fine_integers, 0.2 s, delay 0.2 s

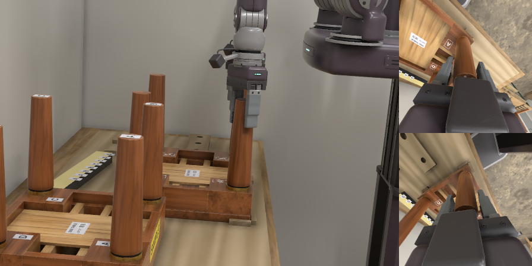R 302 -21 1091, 0 -1 -100, -94 33 0, 58. L 302 276 1089, -1 6 -100, -49 87 6, 58. Base. Camera 329 1748 1391, 5 -97 -22, -100 -6 6
30185,-2111,109055,18117,-25580,37,5782,30169,27573,108905,-7870,30299,1003,5788,0,0,0

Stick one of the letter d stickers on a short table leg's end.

30195,-2142,110973,27477,-15182,-29,5782,30223,27576,108914,-18387,25579,1166,5788,-7,-7,1
